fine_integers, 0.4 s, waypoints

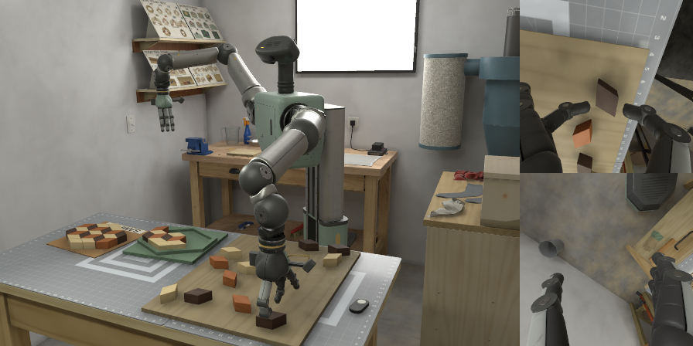R 445 -531 1274, 0 0 -100, 0 100 0, 126, tips 0 -75 145, 23 74 147, 0 74 147, -23 74 147. L 409 777 1016, 0 -1 -100, 66 75 0, 43, tips 0 31 129, 23 -103 129, 0 -29 131, -23 -103 129. Base. Camera 749 1695 1570, -32 -92 -23, -94 33 -2
44525,-53124,127414,-3,-31399,-4,12610,0,-7531,14509,2303,7364,14674,0,7364,14674,-2303,7364,14674,40918,77722,101554,11079,29379,-84,4289,0,3131,12904,2303,-10252,12903,0,-2928,13110,-2303,-10280,12889,0,0,0

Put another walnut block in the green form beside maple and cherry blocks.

44518,-53118,127413,-8,-31406,-15,12610,0,-7528,14510,2303,7360,14675,0,7360,14675,-2303,7361,14675,41456,77324,100318,11559,29217,78,4335,0,3115,12912,2303,-10199,12967,0,-2938,13101,-2303,-10271,12897,-1,1,-5
